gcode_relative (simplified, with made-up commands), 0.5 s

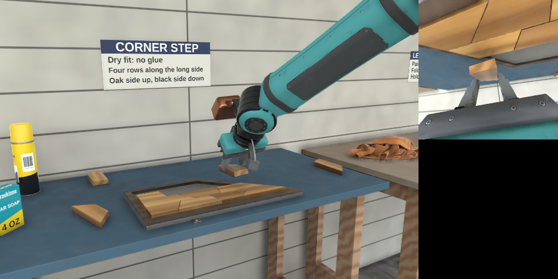R 550 259 78, 69 10 -72, -23 97 -8, 42. Camera -312 429 325, 97 -12 -20, -12 -99 -1

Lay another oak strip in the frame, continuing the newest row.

G91 G1 X-16.4 Y65.3 Z0.2 A-0.2 B-4.7 C-31.4 S29.6
